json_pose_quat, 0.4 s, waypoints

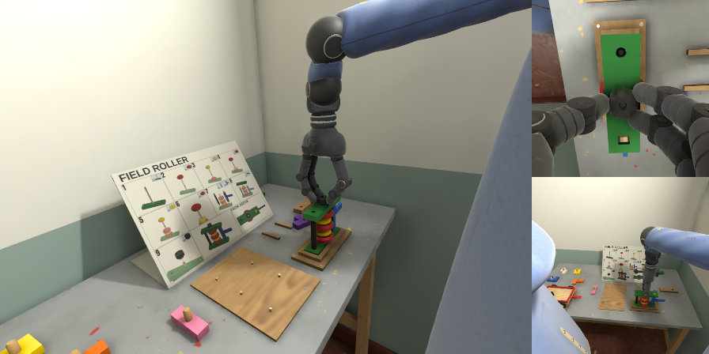R 537 314 158, 0 0 -100, 46 89 0, 20, tips 0 -22 176, 15 21 178, -15 19 178. Base. Camera -71 275 423, 90 28 -32, 28 -96 -7
{"arm": {"position": [0.537, 0.314, 0.158], "rotation": [0.000, -0.238, -0.971, 0.001], "gripper": 0.020, "thumb": [0.000, -0.022, 0.176], "index": [0.015, 0.021, 0.178], "middle": [-0.015, 0.019, 0.178]}, "base": [0.000, 0.000, 0.000]}

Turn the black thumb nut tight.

{"arm": {"rotation": [0.000, -0.184, -0.983, 0.002], "gripper": 0.030, "thumb": [0.000, -0.028, 0.176], "index": [0.015, 0.028, 0.178], "middle": [-0.015, 0.026, 0.178]}, "base": [0.000, 0.001, -0.001]}
